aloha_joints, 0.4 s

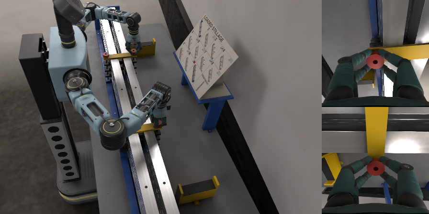R joints 96 73 -97 118 91 -88 -46, 414 -293 263, 0 0 -100, -3 100 0, 14, tips 18 -14 131, 19 16 130, -19 15 131, -19 -14 131. L joints 59 74 -56 120 85 -98 38, 404 307 264, 0 0 -100, -100 8 0, 12, tips 19 14 130, 19 -15 130, -19 -15 130, -19 15 130. Torso joints 736. Base. Camera 148 -1061 1265, 23 64 -74, 97 -25 8
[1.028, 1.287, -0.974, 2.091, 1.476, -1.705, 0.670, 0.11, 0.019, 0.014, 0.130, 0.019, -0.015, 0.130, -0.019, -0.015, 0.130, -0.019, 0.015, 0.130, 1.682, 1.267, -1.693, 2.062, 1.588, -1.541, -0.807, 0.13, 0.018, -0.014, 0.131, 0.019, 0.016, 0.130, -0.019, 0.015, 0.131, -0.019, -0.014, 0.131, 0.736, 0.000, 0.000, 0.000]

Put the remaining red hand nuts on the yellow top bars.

[1.034, 1.286, -0.982, 2.087, 1.476, -1.701, -0.314, 0.00, 0.017, 0.004, 0.126, 0.024, 0.002, 0.122, -0.014, 0.001, 0.123, -0.015, -0.003, 0.121, 1.655, 1.261, -1.668, 2.056, 1.585, -1.546, 0.204, 0.00, 0.017, -0.001, 0.127, 0.022, -0.003, 0.122, -0.016, -0.004, 0.122, -0.016, 0.005, 0.122, 0.736, 0.000, 0.000, 0.000]
